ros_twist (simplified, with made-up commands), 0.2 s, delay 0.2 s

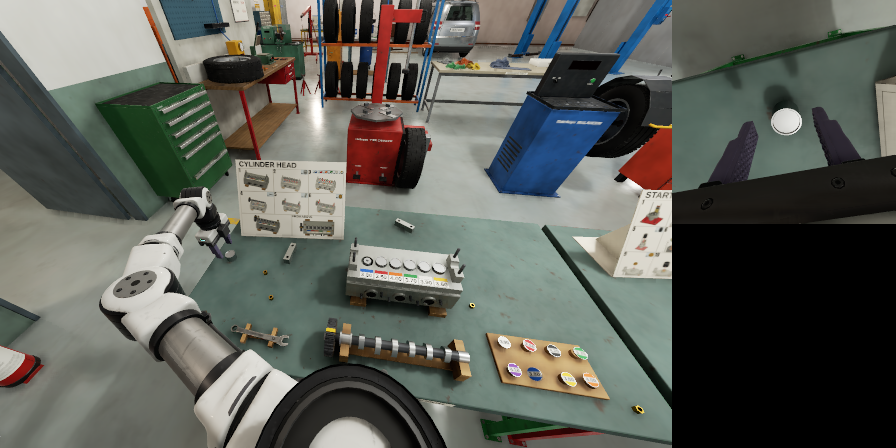R 708 482 859, 2 0 -100, 100 0 2, 57. Base. Camera 251 12 1477, 71 10 -69, 14 -99 0

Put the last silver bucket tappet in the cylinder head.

twist: {linear: {x: 0.002, y: -0.018, z: -0.046}, angular: {x: 0.00, y: 0.00, z: 0.00}}
gripper: {position: 0.049}
cmd_vel: {linear: {x: 0.000, y: 0.000}, angular: {z: 0.00}}
